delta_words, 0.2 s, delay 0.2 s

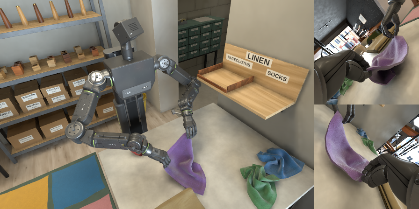R -26 816 613, 20 98 -4, 96 -21 -18, 2, tips 13 35 102, 17 49 104, 4 50 104, -11 47 102, -24 49 92. L 118 788 763, 4 92 -40, -6 40 91, 2, tips 13 -35 103, 17 -48 105, 4 -50 104, -11 -45 102, -23 -47 91. Base. Camera 907, -4 58 81, 100 8 0

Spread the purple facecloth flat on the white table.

R left 9 up 65 near 19 tipnear 2 cw 6 tipright 8 close 2t501504499i499497499m500499500r500501500l500499500 L right 16 up 52 near 27 tipnear 16 ccw 5 tipright 2 close 2t500494498i500505499m500501500r500499500 B500500500
